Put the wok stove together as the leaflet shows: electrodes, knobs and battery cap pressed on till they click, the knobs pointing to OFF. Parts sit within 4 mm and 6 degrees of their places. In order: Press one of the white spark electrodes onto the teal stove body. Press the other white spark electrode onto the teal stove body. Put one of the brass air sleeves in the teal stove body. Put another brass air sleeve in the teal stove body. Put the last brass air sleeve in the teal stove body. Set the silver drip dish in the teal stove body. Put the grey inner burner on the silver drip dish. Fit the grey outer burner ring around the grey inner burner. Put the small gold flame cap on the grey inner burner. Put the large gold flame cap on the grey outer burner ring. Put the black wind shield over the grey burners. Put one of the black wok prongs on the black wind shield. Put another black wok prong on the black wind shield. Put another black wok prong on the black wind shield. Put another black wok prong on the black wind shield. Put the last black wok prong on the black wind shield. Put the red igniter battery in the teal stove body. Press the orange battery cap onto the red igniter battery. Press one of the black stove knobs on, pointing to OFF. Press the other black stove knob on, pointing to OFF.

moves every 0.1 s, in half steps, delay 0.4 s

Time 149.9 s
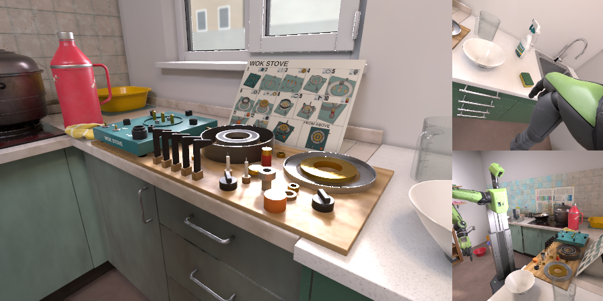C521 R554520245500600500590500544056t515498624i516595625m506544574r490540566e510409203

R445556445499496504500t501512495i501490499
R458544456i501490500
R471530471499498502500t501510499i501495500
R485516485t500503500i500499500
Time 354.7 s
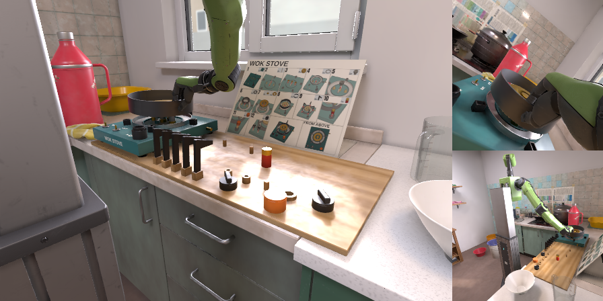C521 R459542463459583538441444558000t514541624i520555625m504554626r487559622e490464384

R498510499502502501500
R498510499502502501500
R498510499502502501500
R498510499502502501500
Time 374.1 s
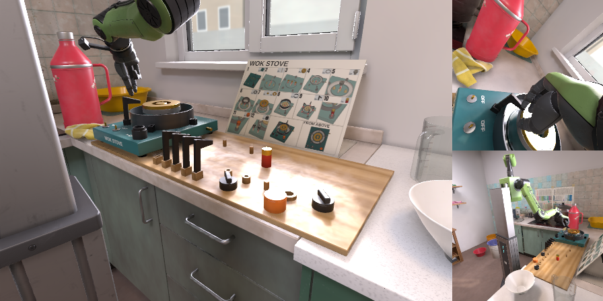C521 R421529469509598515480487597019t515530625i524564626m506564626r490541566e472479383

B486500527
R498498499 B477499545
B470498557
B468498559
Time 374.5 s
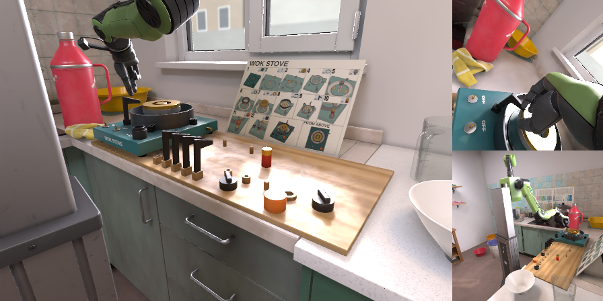C521 R420529468509598515479487597019t515530625i524564626m506564626r490541566e472479383

R501498498 B472499552
B479499540
B488500524
R497504505 B496500511
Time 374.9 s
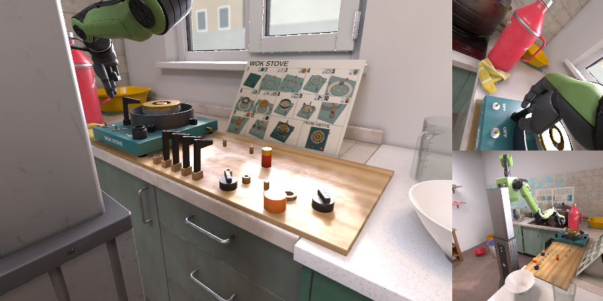C521 R407529462507599516468487594019t515530625i524564626m506564626r490541566e468479382

R501502502 B500500516
R500502500 B501500534
R498500499 B500500550
R495498497 B500500559
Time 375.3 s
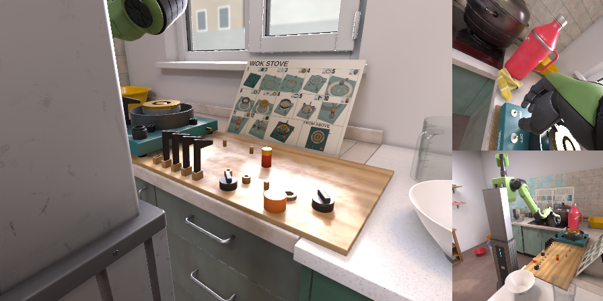C521 R396528452505598517457487589019t515530625i524564626m506564626r490541566e466479382

B500500562
B500500559
B500500549
B500500534
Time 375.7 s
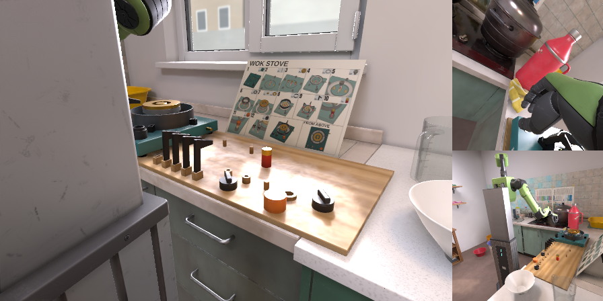C521 R379529448503598517447487584019t515530625i524564626m506564626r490541566e459479385

R502500499 B500500516
R504500501
hold
hold
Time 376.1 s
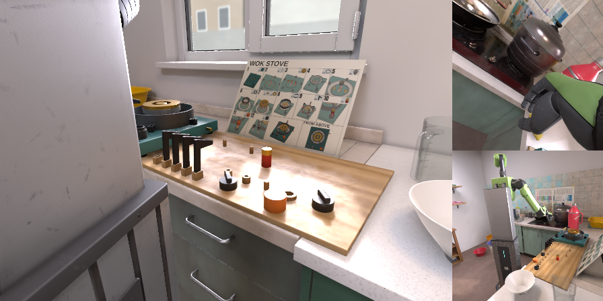C521 R355529437500598517434487574019t515530625i524564626m506564626r490541566e443479389

hold
hold
R512504497501500502500
R529512494500498506500
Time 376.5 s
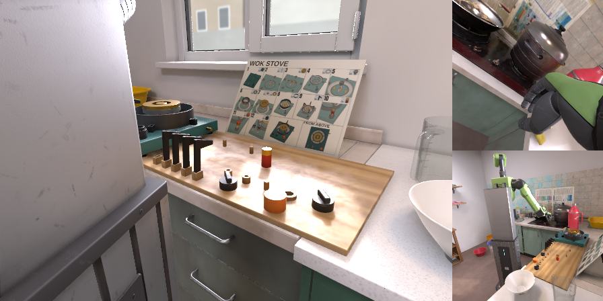C521 R353529436500598517432487573019t515530625i524564626m506564626r490541566e441479389

R556522491499496511500
R580530488494494516500
R598534487490492517500
R605534489484490517500
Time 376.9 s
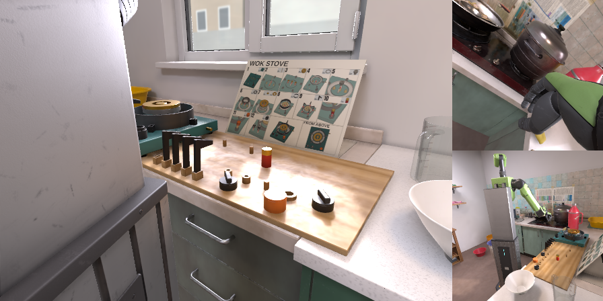C521 R355529436499598517432486573019t515530625i524564626m506564626r490541566e443479389

R605534489477488515500
R605534489475486513500
R606530491472486510500
R606526491472486510500
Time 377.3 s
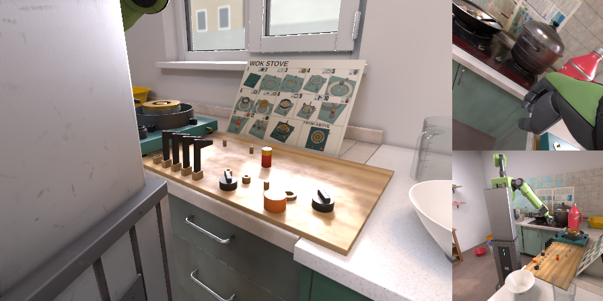C521 R373536433487598512431482570019t515530625i524564626m506564626r490541566e461469393

R604518491472486510500
R606510493472488510500
R606500493472488510500
R606490491474488510500
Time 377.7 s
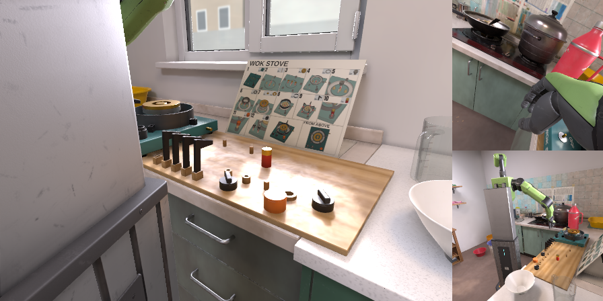C521 R392542431478597493426488566019t515530625i524564626m506564626r490541566e475452400

R606488485476490509500
R606488478479494508500
R603492469484496509500
R601496461490498507500
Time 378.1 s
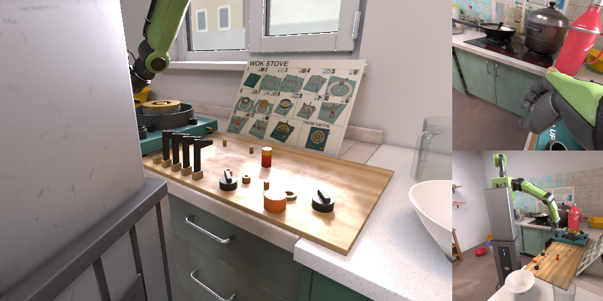C521 R416545429473592470420496560019t515530625i524564626m506564626r490541566e479443402

R593502455493500504500
R581506454495504504500
R555506466
R531502479
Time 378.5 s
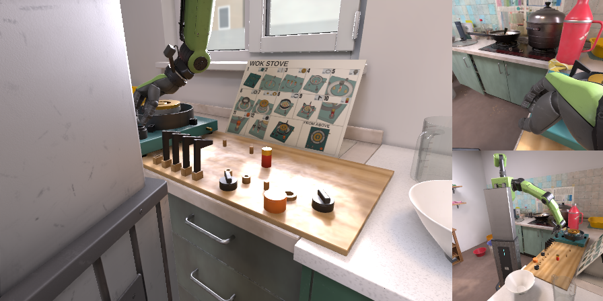C521 R442542423468583455417499556019t515530625i524564626m506564626r490541566e483441399

R514500490
R503500497
hold
hold
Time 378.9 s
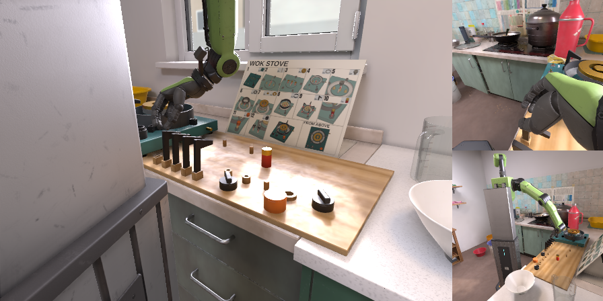C521 R457543414466581453418499558019t515530625i524564626m506564626r490541566e488444392

hold
hold
R498500499
hold
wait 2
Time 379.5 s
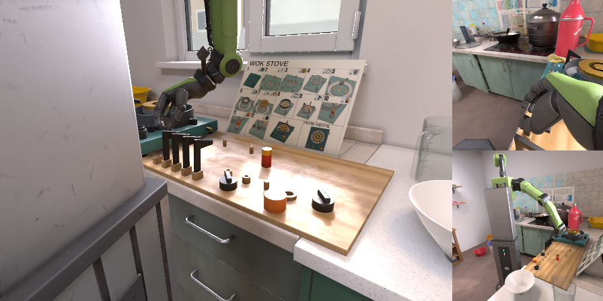C521 R458543413466581453418499558019t515530625i524564626m506564626r490541566e489444391

R503506503502504499500
R507512509502508499500
R506520507501512498500
R504528505501516498500t500505500i500494500m501495500
R503526503502514499500t500506500
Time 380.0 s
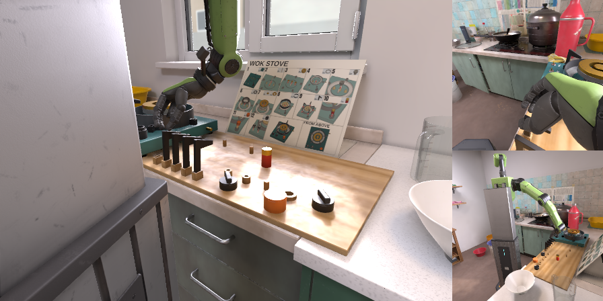C521 R458544413466581453418499558019t515530625i524564626m506564626r490541566e489444391

R502516499500510500500t500506500i500493500m500494500
R499508498t500505500i500493500m500494500
Rt500505500i500493500m500494500
Rt500502499i500497499m500499499
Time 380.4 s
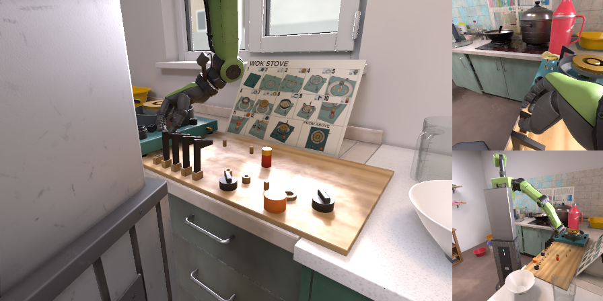C521 R459548415463582457424499564017t515531625i524563626m506563626r490541566e488448388

Rt500507497i499496498m499498498r500500499
Rt501513495i498494497m499496497r500500497
R499498498502498499500t501517494i498495497m500495497
R499496498504494499500i499495497m500495498r500500497
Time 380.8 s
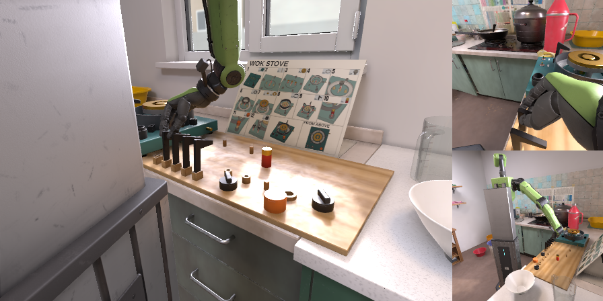C521 R459550415461582459427499568005t515536625i524555627m507556626r490541566e488450387

R499494496504492501500t502516495i499496497r500500497
R499490496504490501500t502515495
R499482498500490500500t502515495i499494496r500501497
R500472500498488501500
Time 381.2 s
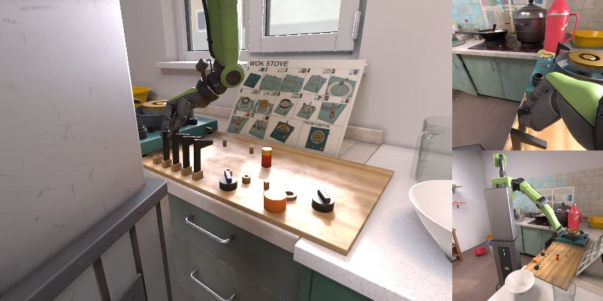C521 R459550415461582459426499568004t515535625i524553626m506555625r490541564e488450387

R498464501497486503500
R500462500495484504500r500501497
R498468499495488504500
R498480501496492501500
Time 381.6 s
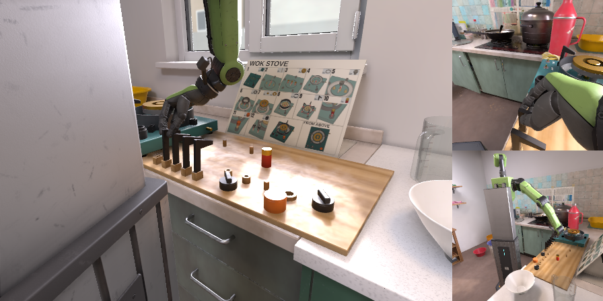C521 R459548415464583458422498562003t515537624i524555626m506555625r490541560e488448388

R500490500
R499496498500498500500
R499498498
hold
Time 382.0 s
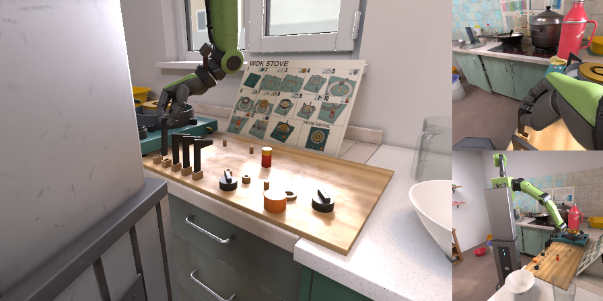C521 R459541414467581452416498554003t515537624i524554625m506555625r490542557e489442393

R501498502
R497496511498502501500
R491494527496506501500
R485486550494512500500
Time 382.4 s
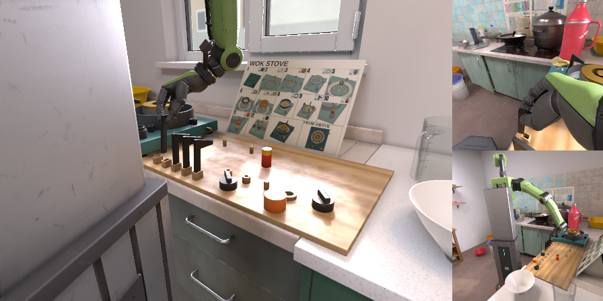C521 R459540414468581450414498552003t515537624i524554625m506555625r490542556e489441394

R479478572490516501500t503515495r500501500
R473472587489520499500
R470468594489524499500
R470464594489526499500
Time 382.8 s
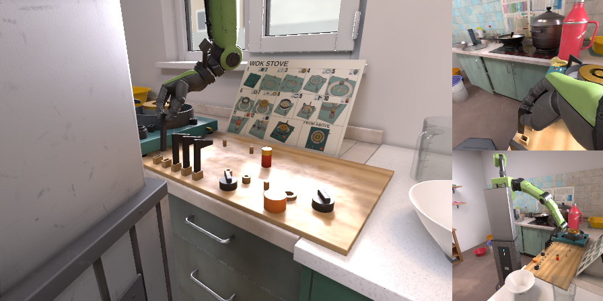C521 R458539417467580450416499554003t515537624i524554625m506555625r490542556e487441395

R470462592490526501500
R470460592492526500500
R470458592494528500500
R470460592496530499500
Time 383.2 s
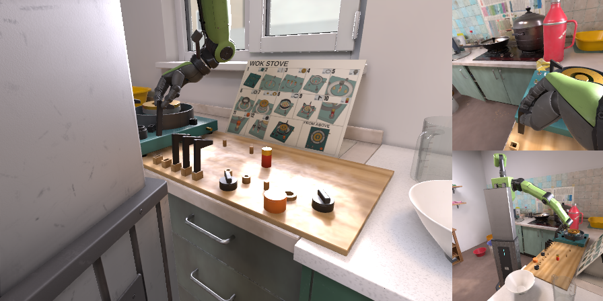C521 R452533435460576449424504565003t515537624i524555625m506556625r490543556e481442401

R469462590496530499500
R472464583498530499500
R476468575499528498500
R484476554499522498500
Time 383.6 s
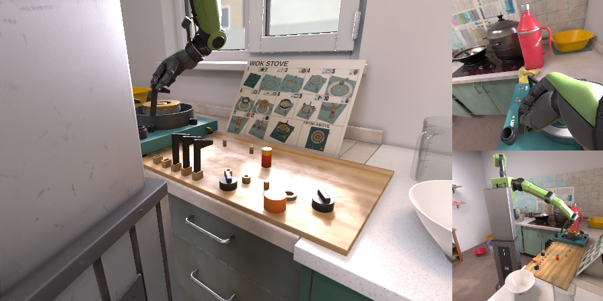C521 R445524456450572453439509578003t515537624i524555625m506556625r490543556e474441408

R490486532500514500500
R494494514
hold
R500498500
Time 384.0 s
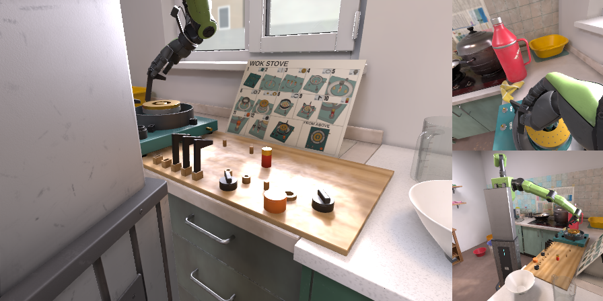C521 R439516475441572463457512590003t515537624i524555625m506556625r490543556e468439413

hold
hold
hold
R501500498
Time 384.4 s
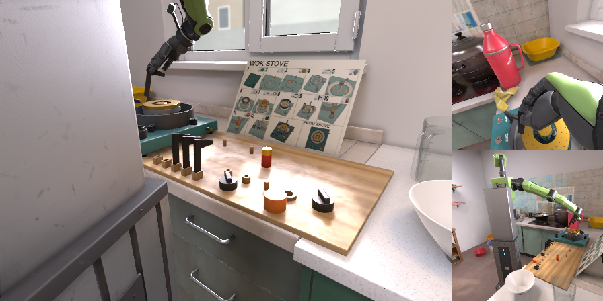C521 R437514479439572466463512592003t515537624i524555625m506556625r490543556e467438414

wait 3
B500500496
B500500484
B500500473
R504498499 B500500472
B500500484
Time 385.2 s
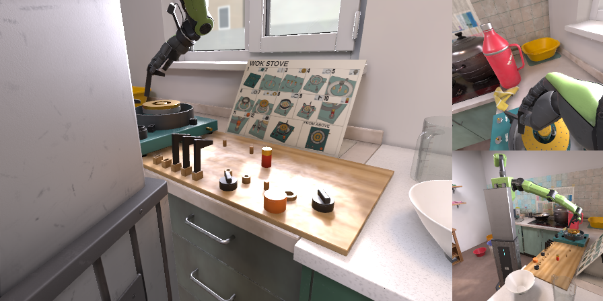C521 R437514479439572466463512592003t515537624i524555625m506556625r490543556e467438414

hold
R494498500
hold
hold
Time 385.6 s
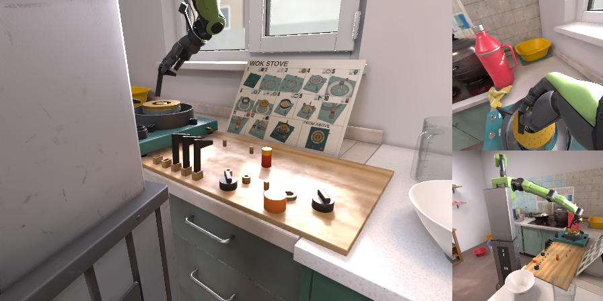C521 R449514478437572470469512594003t515537624i525555625m506556625r490543556e474438412

Rt504515495
hold
hold
Ri497492497
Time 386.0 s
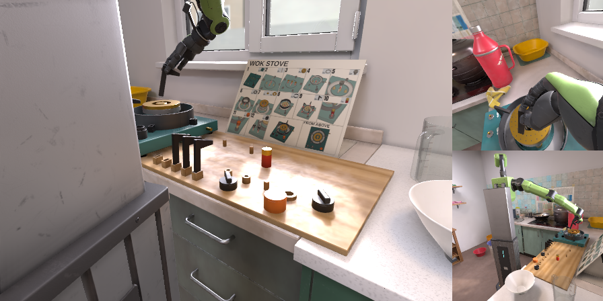C521 R450514478437572471470512594003t515537624i525555625m506556625r490543556e475438411

hold
hold
R498500507500504500500
R492500517502508499500
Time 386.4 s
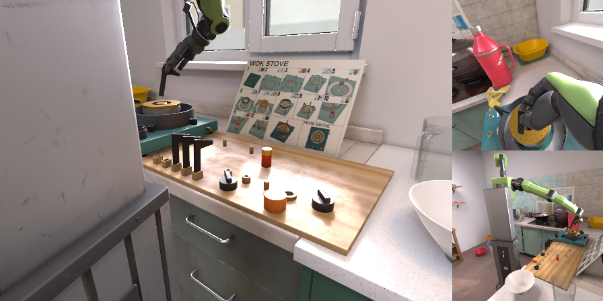C521 R450514478437572471469512594003t516537624i525555625m506556625r490543556e475438411

R484502532504516499500
R478504546504524499500
R472504556506530498500
R469504559508534498500
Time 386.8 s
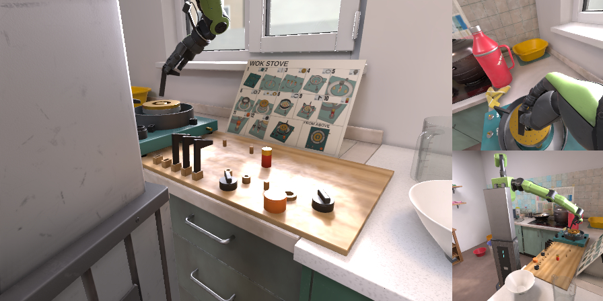C521 R450514479437572471471512595003t516537624i523555626m506555625r490543556e475438411

R468504557508534498500
R471506552508536498500
R474510547510536497500
R474512539510534497500t502514495
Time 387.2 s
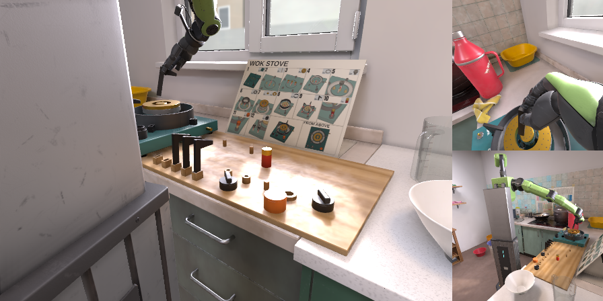C521 R446515487434573482484510598003t516537624i523555626m506555625r490543556e473439412

R474514532509534495500
R475516528509536495500
R477518521507536496500
R478520517507534494500
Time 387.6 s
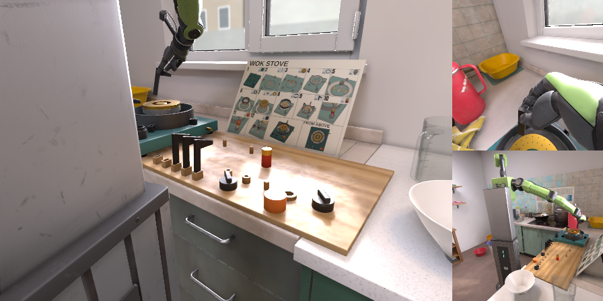C521 R439517501434575506513503599003t516537624i523556626m506555625r490543556e471440413

R480520512505534495500
R479520508502536493500
R483518505500536492500
R482518503496534493500
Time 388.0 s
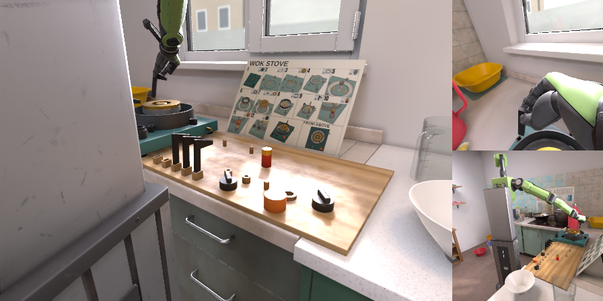C521 R433520508440575528539497592003t516537624i523555626m506555625r490543556e468445412

R484518501494534493500
R484516496492534494500
R484512494490534493500
R486508494488532493500
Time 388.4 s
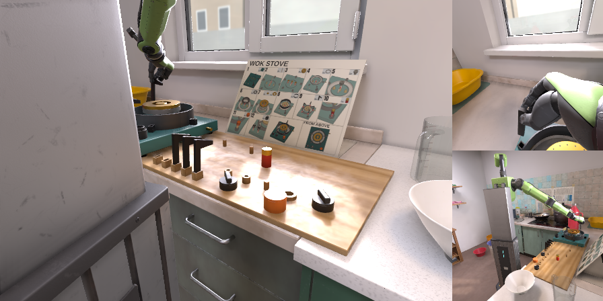C521 R430525510454577543561492579003t516537624i523555626m506555625r490543556e461454411

R488506493486528496500
R490502494487526497500
R492500494489520499500
R497498497493512498500
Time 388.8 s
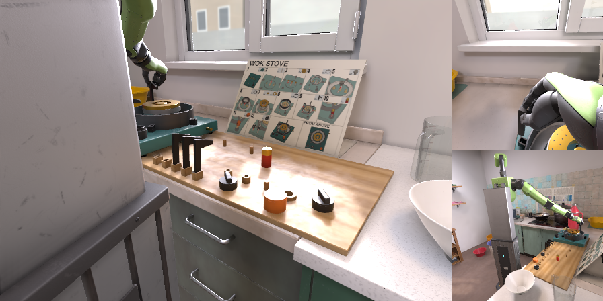C521 R427529510468581548577493563003t516537624i523555626m506555625r490543556e449460411

R499498496
hold
hold
hold
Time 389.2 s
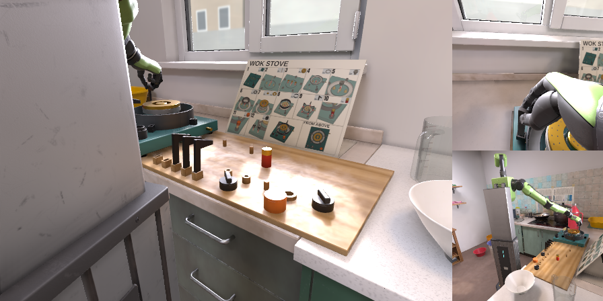C521 R425530509481587545589497545003t516537624i523555626m506555625r490543556e437460413

R502500506500500500500
R505500509498498501500
R502502508t501514495
R503504503501496502500
